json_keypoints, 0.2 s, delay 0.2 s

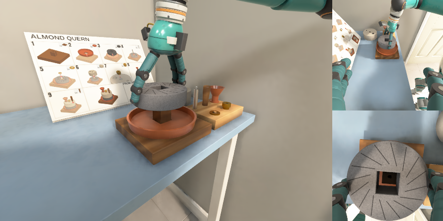R 488 -213 917, 20 6 -98, 28 -96 0, 126, tips 0 -75 145, 12 74 146, -12 73 146. L 455 142 1132, 7 -83 -56, -100 -8 0, 126, tips 0 75 145, 12 -74 147, -12 -74 147. Base. Head -31 22. Camera 183 -48 1002, 80 -48 -37, -51 -86 0
{"right": {"points": [464.6, -220.5, 1034.3, 468.0, -143.2, 917.0, 508.3, -283.6, 916.6], "thumb": [0.0, -74.6, 145.2], "index": [11.5, 74.0, 146.0], "middle": [-11.5, 73.2, 146.3]}, "left": {"points": [446.5, 241.1, 1199.1, 382.0, 136.0, 1131.9, 527.6, 147.8, 1132.3], "thumb": [0.0, 75.1, 145.4], "index": [11.5, -74.1, 146.5], "middle": [-11.5, -74.1, 146.5]}, "base": [0.0, 0.0, 0.000], "head": [-0.540, 0.382]}

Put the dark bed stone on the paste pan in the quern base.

{"right": {"points": [462.0, -224.1, 1032.3, 466.7, -152.1, 914.7, 503.9, -282.9, 914.8], "thumb": [0.0, -39.8, 152.0], "index": [11.5, 45.5, 152.8], "middle": [-11.5, 44.5, 152.4]}, "left": {"points": [446.2, 241.8, 1198.3, 381.6, 136.6, 1131.2, 527.2, 148.5, 1131.5]}, "base": [-0.1, -0.1, 0.000]}
